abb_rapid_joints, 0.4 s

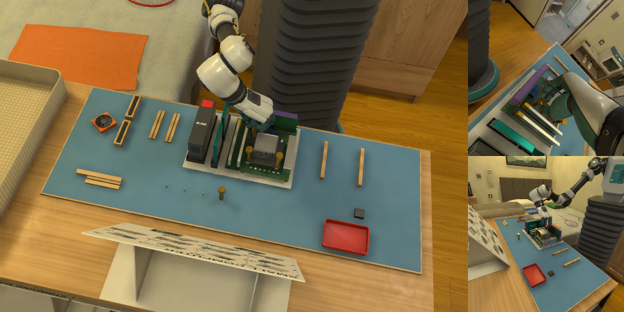R joints 21 27 92 65 -102 -67, 456 -289 99, 0 0 -100, 18 98 0, 11, tips 15 33 124, 24 59 125, 6 58 125, -10 40 66, -21 39 59. Torso joints 454. Base. Camera 1211 -505 1113, -54 12 -83, 15 99 5
MoveAbsJ [21.5,27.5,92.1,64.8,-101.8,-67.2], vmax, fine, tool0;
g_MoveTo 11.3;
Set_thumb [14.5,32.6,124.3];
Set_index [24.0,59.5,125.0];
Set_middle [6.2,58.4,125.1];
Set_ring [-9.8,40.3,65.6];
Set_little [-21.0,39.4,59.3];
Set_torso [454.1];
Set_base [0.0,0.0,0.0];

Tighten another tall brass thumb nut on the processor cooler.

MoveAbsJ [6.7,27.1,110.2,44.0,-80.2,-22.6], vmax, fine, tool0;
g_MoveTo 0.0;
Set_thumb [17.0,49.3,118.9];
Set_index [22.8,53.3,123.0];
Set_middle [5.3,50.2,121.7];
Set_ring [-9.7,40.3,61.3];
Set_little [-20.2,40.4,54.9];
Set_base [0.0,-0.1,0.0];
